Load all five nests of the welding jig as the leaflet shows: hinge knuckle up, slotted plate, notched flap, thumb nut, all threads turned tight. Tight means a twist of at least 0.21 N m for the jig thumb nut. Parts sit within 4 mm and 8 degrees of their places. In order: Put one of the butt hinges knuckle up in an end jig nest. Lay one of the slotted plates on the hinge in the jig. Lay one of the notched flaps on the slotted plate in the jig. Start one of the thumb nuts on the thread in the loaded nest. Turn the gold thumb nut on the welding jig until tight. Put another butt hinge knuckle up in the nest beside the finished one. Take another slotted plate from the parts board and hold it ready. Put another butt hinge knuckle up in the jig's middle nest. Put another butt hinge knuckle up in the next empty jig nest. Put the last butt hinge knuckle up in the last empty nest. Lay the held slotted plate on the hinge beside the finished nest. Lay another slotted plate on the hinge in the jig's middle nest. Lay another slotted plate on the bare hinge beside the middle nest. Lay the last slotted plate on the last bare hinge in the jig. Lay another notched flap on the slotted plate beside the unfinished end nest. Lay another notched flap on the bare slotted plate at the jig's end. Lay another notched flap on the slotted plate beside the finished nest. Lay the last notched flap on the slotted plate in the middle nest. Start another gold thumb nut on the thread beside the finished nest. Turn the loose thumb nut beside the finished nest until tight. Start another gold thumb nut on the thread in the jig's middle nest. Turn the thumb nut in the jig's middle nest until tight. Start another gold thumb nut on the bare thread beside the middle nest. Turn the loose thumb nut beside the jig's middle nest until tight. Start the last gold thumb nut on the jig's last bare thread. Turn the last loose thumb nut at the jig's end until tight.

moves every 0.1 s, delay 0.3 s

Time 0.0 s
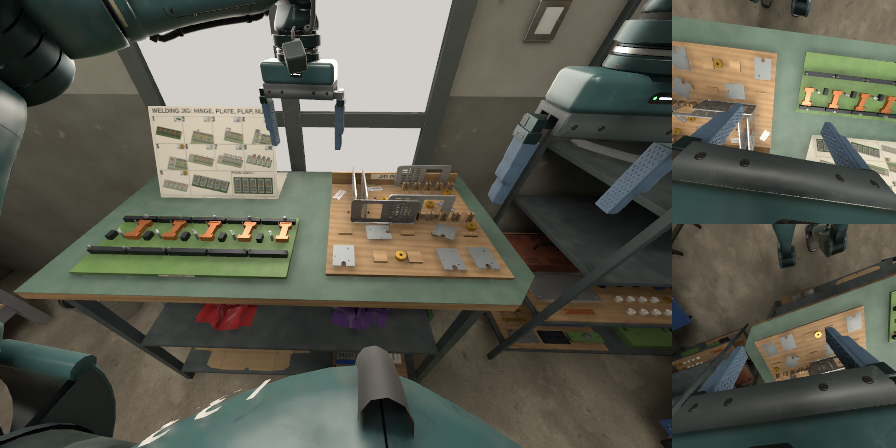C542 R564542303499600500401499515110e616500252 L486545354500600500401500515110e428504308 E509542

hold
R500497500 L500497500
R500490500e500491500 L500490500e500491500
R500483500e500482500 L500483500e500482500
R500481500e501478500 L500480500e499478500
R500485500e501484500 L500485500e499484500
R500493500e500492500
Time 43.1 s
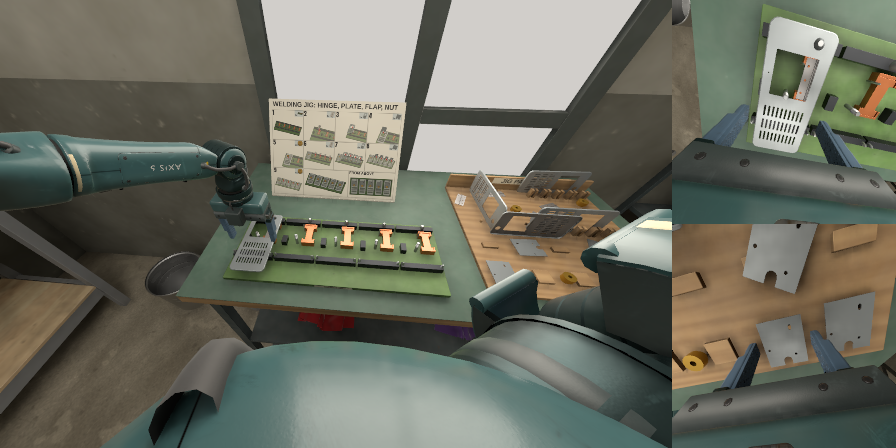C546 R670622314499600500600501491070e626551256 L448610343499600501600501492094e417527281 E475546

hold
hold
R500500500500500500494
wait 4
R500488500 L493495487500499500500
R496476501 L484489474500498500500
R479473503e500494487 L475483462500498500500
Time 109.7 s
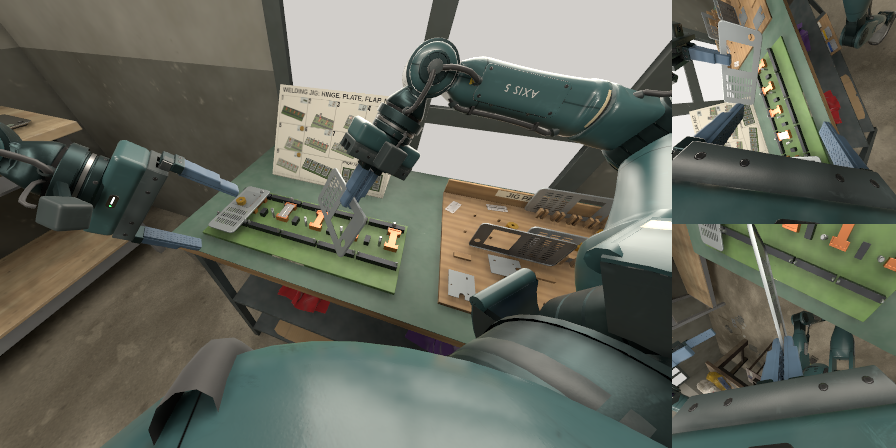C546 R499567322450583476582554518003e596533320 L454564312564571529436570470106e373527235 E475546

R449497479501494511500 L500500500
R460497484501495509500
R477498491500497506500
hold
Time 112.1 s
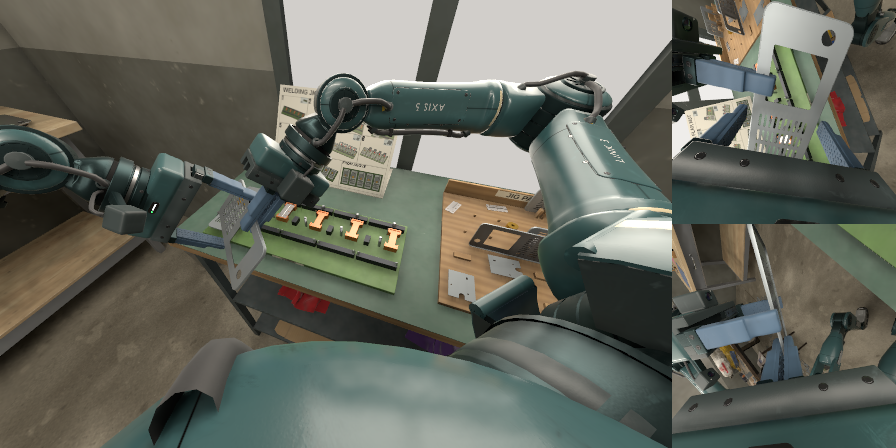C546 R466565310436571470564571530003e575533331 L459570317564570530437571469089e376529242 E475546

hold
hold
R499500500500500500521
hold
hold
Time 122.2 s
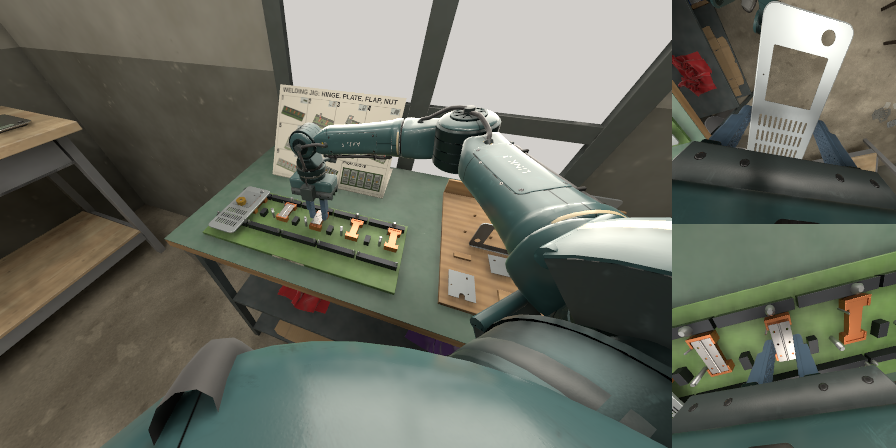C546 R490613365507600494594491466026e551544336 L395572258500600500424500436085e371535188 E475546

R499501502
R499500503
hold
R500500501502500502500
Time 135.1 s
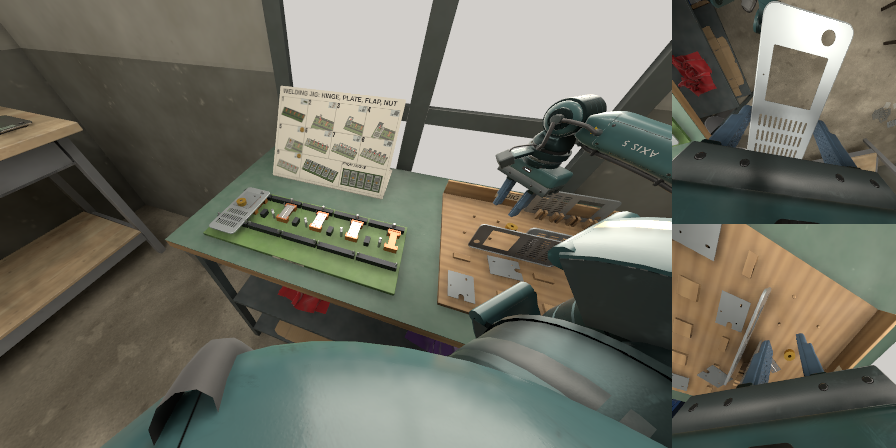C546 R611595351500600500461500592034e625542277 L395573258500600500424500436085e371535188 E475546

R540522499500490500500e499501501
R526529499500494500500
R515531500500497499500
R507530500
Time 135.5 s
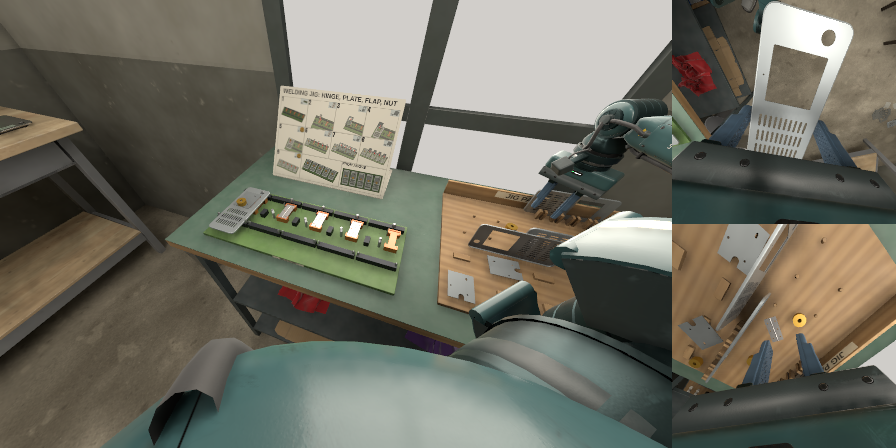C546 R633598349500600500444500583034e625542276 L395573258500600500424500436085e371535188 E475546

R503524500
R500513500
R500504500
hold
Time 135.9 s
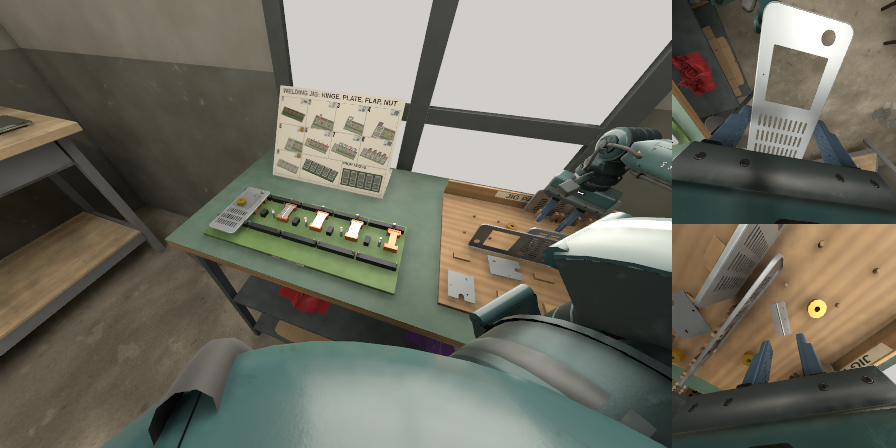C546 R639610349500600500441500581034e624542278 L395573258500600500424500436085e371535188 E475546

hold
R501511501500501501500
R502520503
R502519502
R501512501
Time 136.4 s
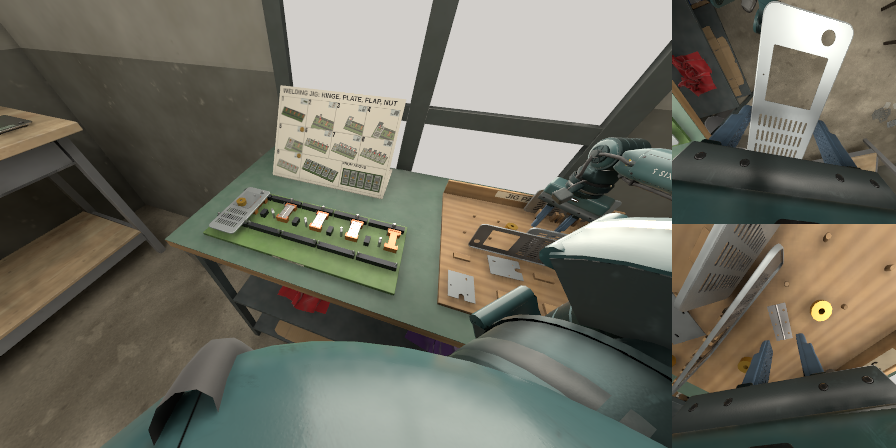C546 R639613349500600500441500581034e624542278 L395573258500600500424500436085e371535188 E475546

R500507500
R499505500
R500503500
R500502500
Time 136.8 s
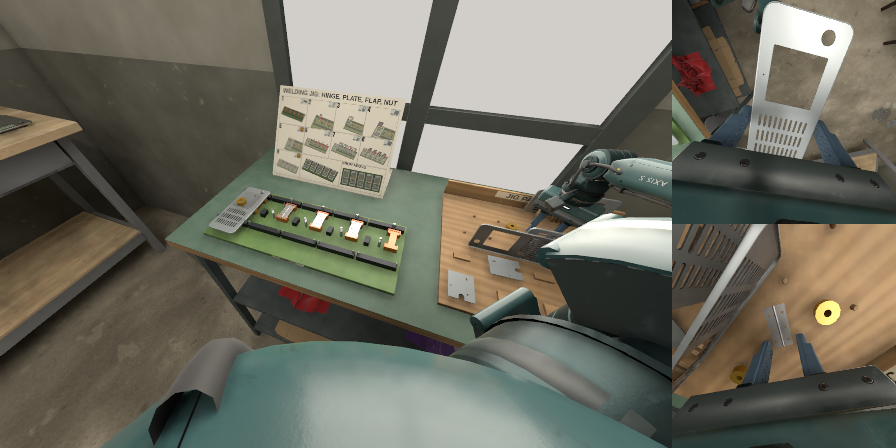C546 R640620350500600500442500581034e623542281 L395573258500600500424500436085e371535188 E475546

hold
R500502500500500500486
hold
hold
hold
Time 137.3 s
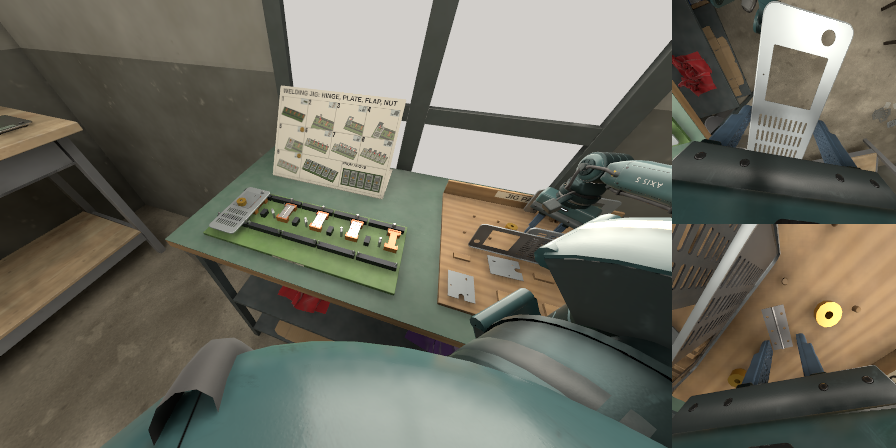C546 R640620350500600500442500581034e624542281 L395573258500600500424500436085e371535188 E475546

hold
R499502501500500500493
R499502501500500500504
hold
R500502500
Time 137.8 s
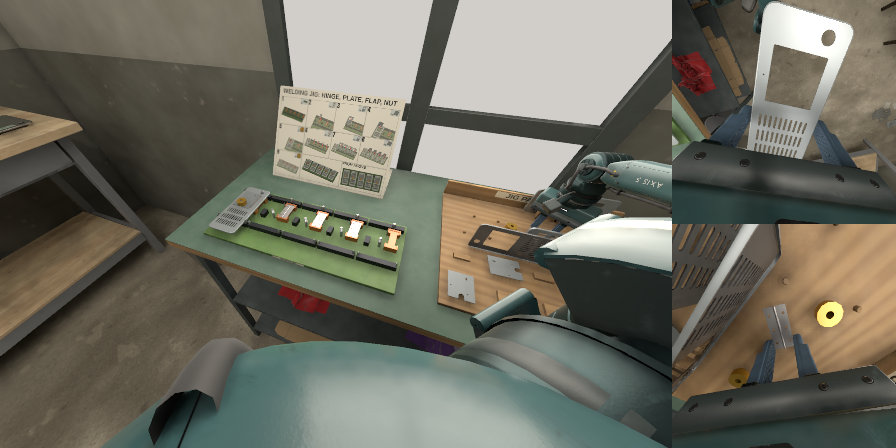C546 R640620350500600500442500581026e623542281 L395573258500600500424500436085e371535188 E475546

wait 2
R500490500
R500476500e502501491
R501462500e503501490
R500454500e502501492
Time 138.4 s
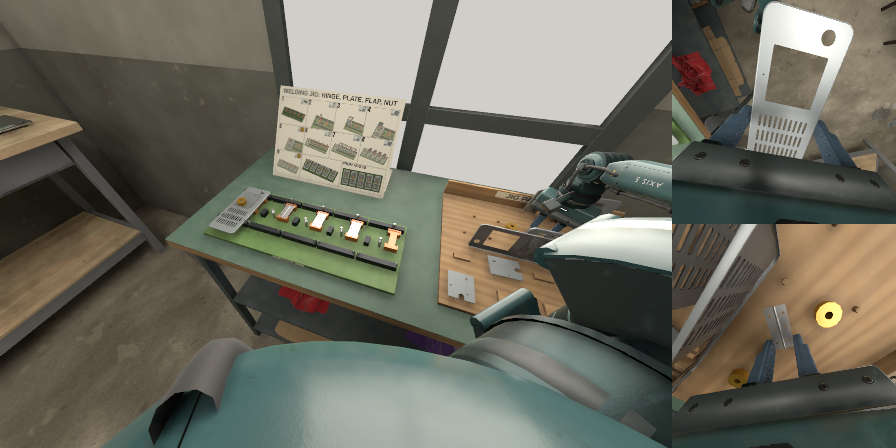C546 R640619350500600500442500581026e624542281 L395573258500600500424500436085e371535188 E475546

R497452500
R491454499500503500500
R477464497500516500500
R463475496500529500500
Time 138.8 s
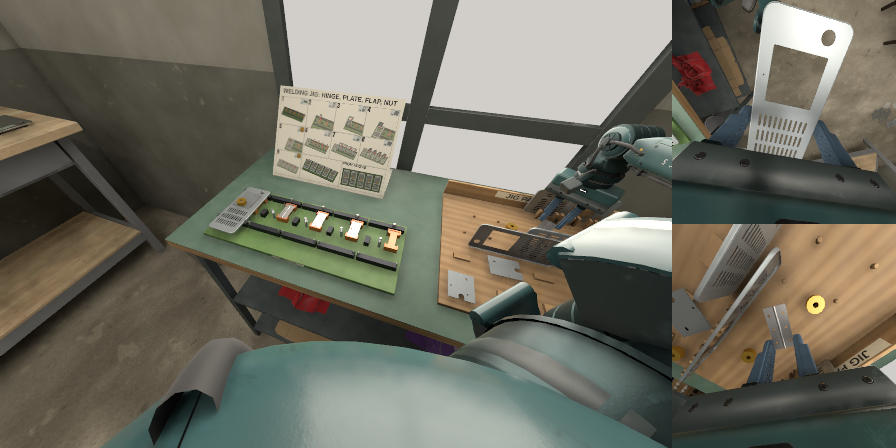C546 R639602350499600500442499581026e625543277 L395573258500600500424500436085e371535188 E475546

R451490496500537501500
R445501495500540501500e500502498
R443507494500541501500e500502500
R442508495500541501500e499501504
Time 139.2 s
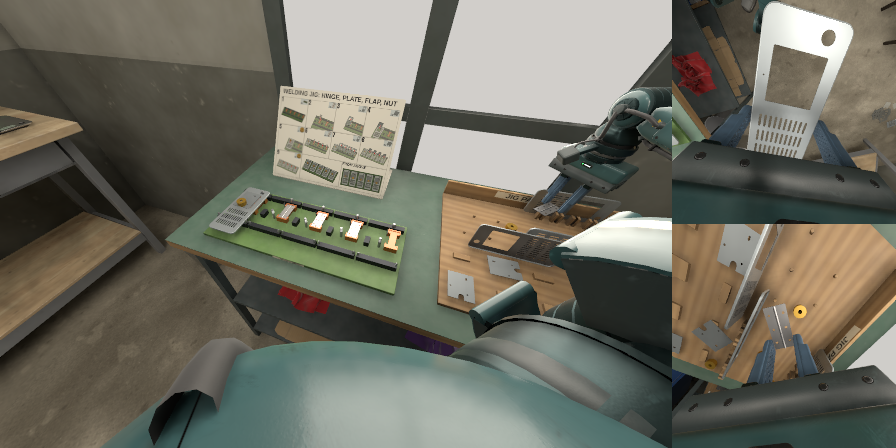C546 R626591349500600501473499596026e625542275 L395573258500600500424500436085e371535188 E475546

R441508495500541502500e498500509
R442508494500541502500e497499513
R442508494500541501500e495500517
R443508494500541501500
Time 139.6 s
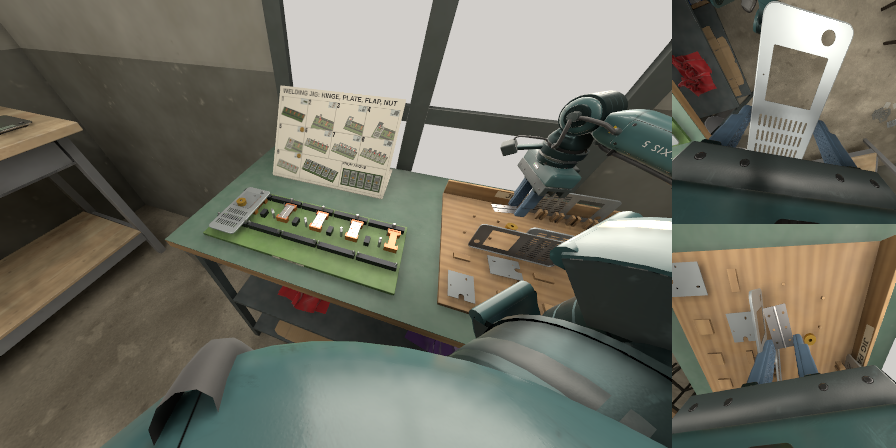C546 R602593347500600500531500595026e625542276 L395573258500600500424500436085e371535188 E475546

R443508495500542501500
R443508494500542502500
R443508494500541501500
R443507494500541501500
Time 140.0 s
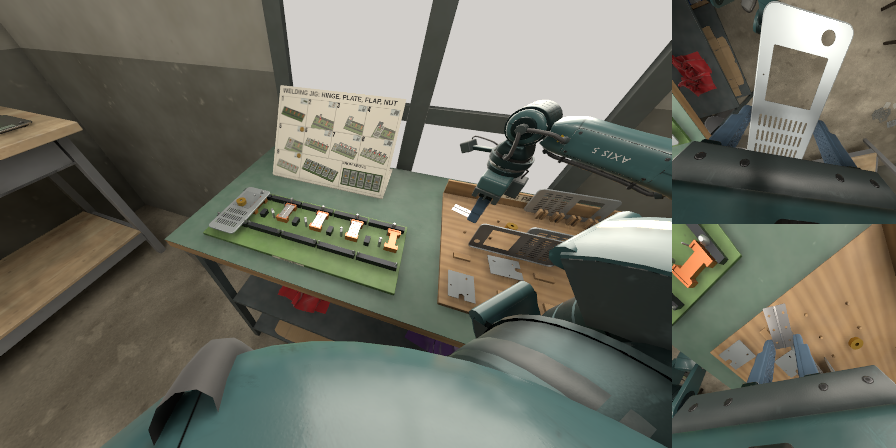C546 R578596345501600500579499561026e622542285 L395573258500600500424500436085e371535188 E475546

R443507495500541501500
R445508494500540501500
R452512495500536501500e475499535
R461516496500529501500e477499529
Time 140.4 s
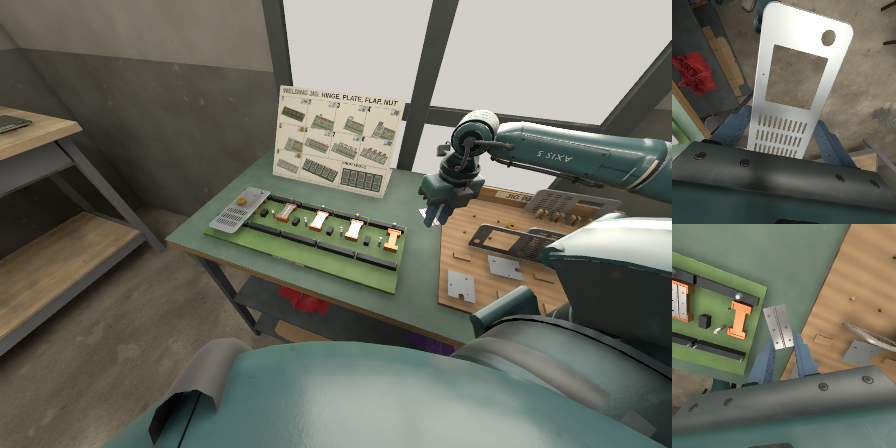C546 R554599343501600500600499507026e615541300 L395573258500600500424500436085e371535188 E475546

R478520498500517501500
R492520499
R500513500
hold
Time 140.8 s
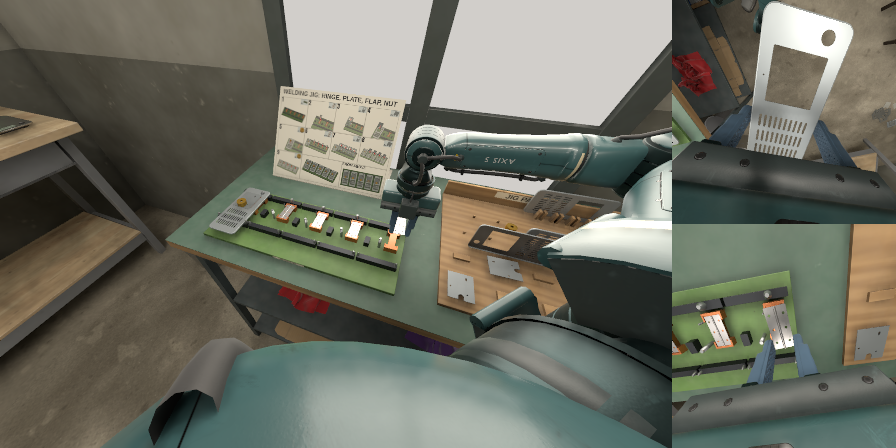C546 R538606342501600500594500467026e605542312 L395573258500600500424500436085e371535188 E475546

hold
hold
R499504499499502500500
R498509499
R498511499
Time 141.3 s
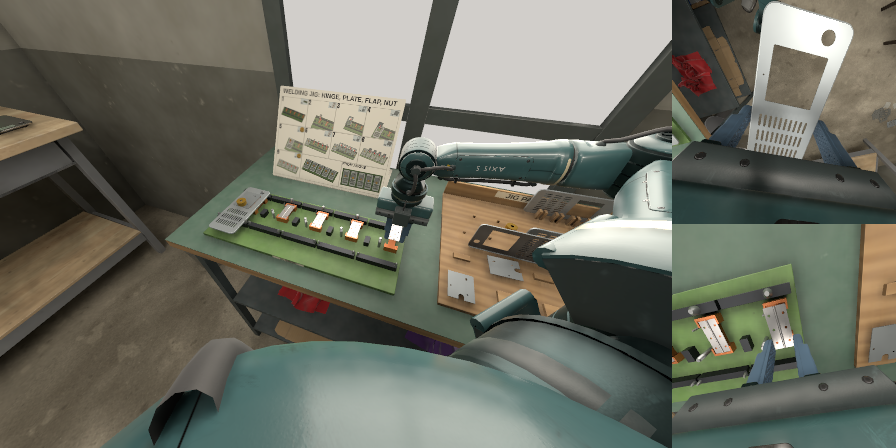C546 R538609342500600500594500466026e605543312 L395573258500600500424500436085e371535188 E475546

R499510500500501500500
R499508499
R500506500
R500504500
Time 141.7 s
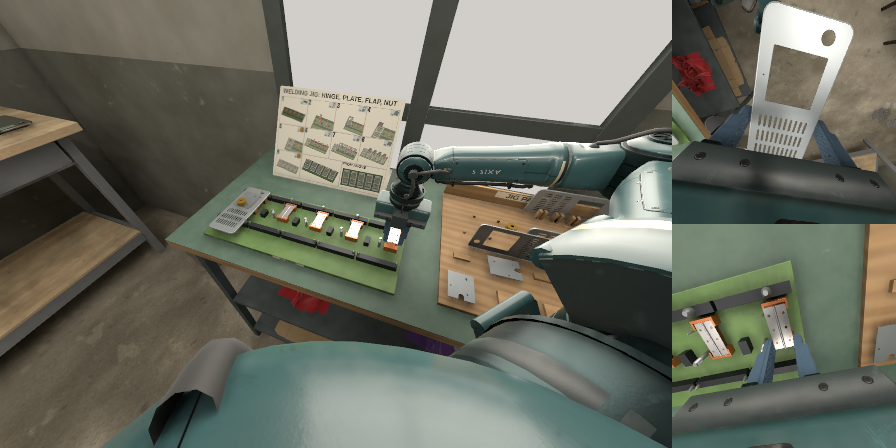C546 R537613341500600500593500464026e604544313 L395573258500600500424500436085e371535188 E475546

R500503500
R500502500
R500502500500500500510
R500501500500500500506
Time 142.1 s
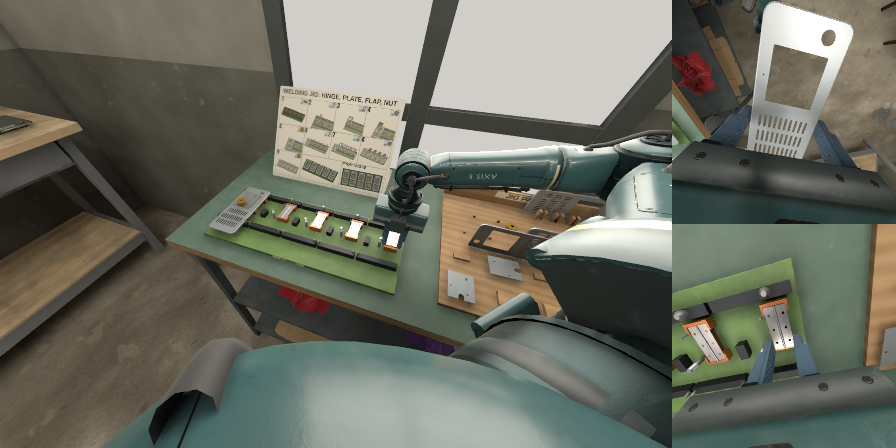C546 R537615341500600500593500464026e604544314 L395573258500600500424500436085e371535188 E475546

hold
hold
hold
hold
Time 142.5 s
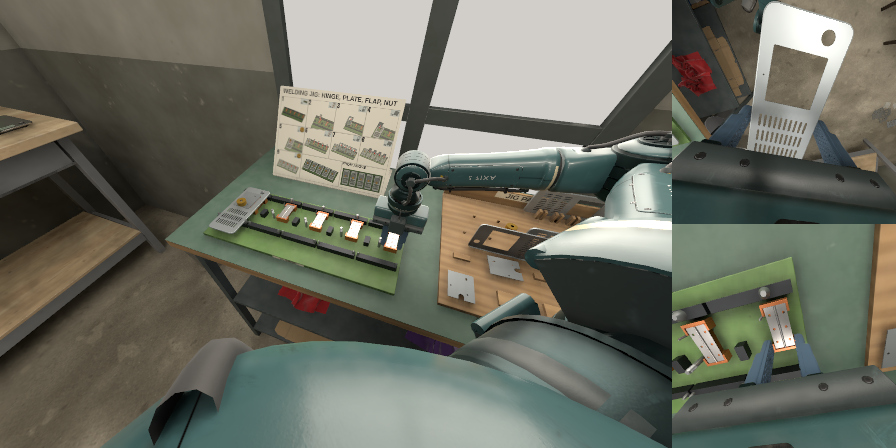C546 R537616341501600499593499464035e604544314 L395573258500600500424500436085e371535188 E475546

hold
hold
hold
R500486500
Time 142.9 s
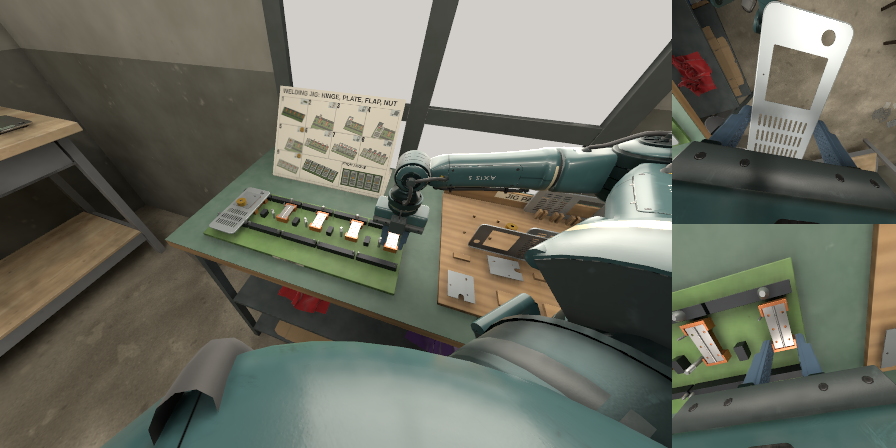C546 R537616341500600500593499464032e604544314 L395573258500600500424500436085e371535188 E475546

R500471500
R500463500
R501466500
R501479500
hold
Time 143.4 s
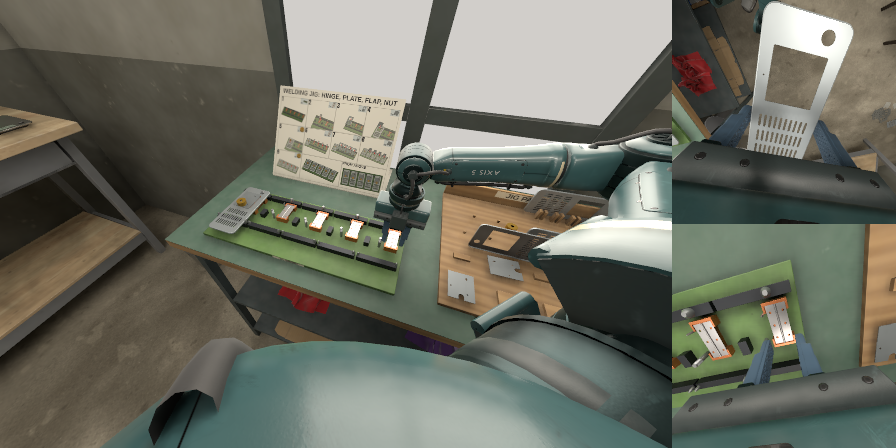C546 R537608341500600500593500464032e605542313 L395573258500600500424500436085e371535188 E475546

R500500500
hold
hold
hold
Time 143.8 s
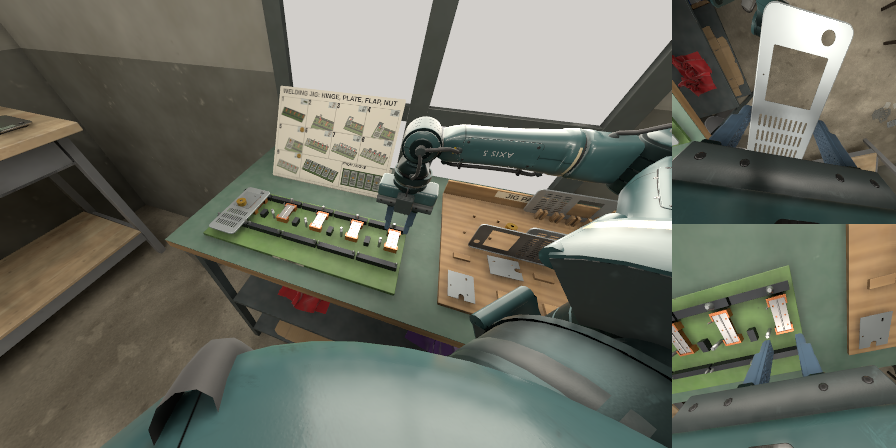C546 R537601341500600500593500464032e605541312 L395573258500600500424500436085e371535188 E475546

B499499495
B497495482
B494490463
B491486447
B489484439
B489484438
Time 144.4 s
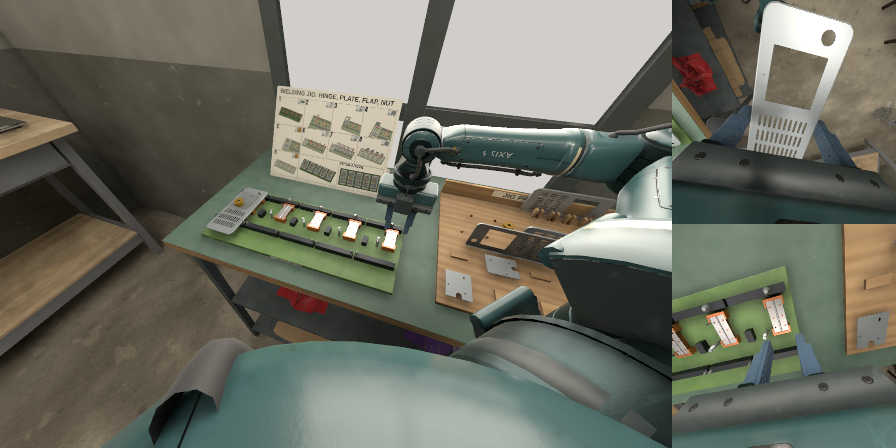C546 R537601341500600499593499464032e608541310 L395573258501600500424501436085e372535190 E475546

B490485445
B493489458
B496494477
hold
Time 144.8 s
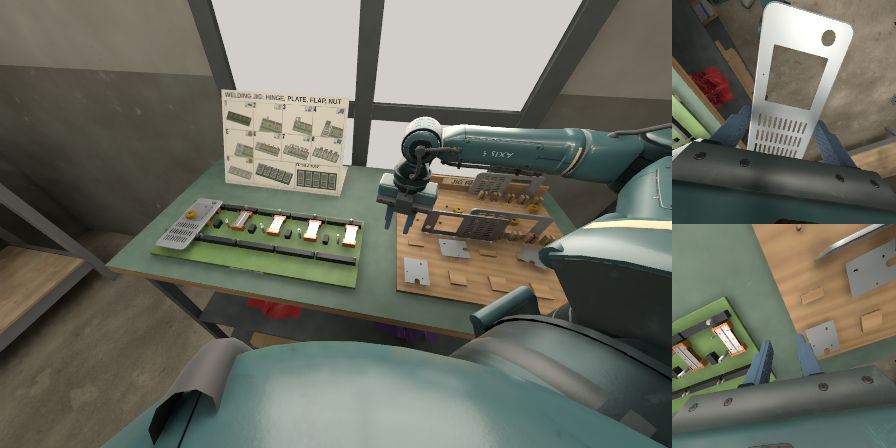C546 R537601341500600499593500464032e608541310 L395573258500600500424500436085e371535190 E475546

hold
hold
hold
R501499501500501500518 L501501502500498500500
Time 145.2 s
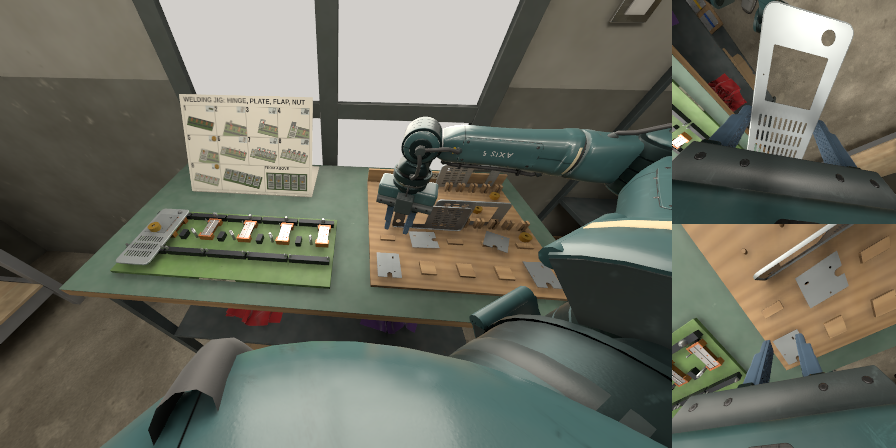C546 R537601341500600499593500464032e605541312 L395573258500600500424500436085e371535188 E475546

R505492506501503500500 L502505513500490500500
R512486513501507500500 L503510527500479500500
R524488525502514500500 L505514541500469500500
R534493535503519500500 L506517550500462500500
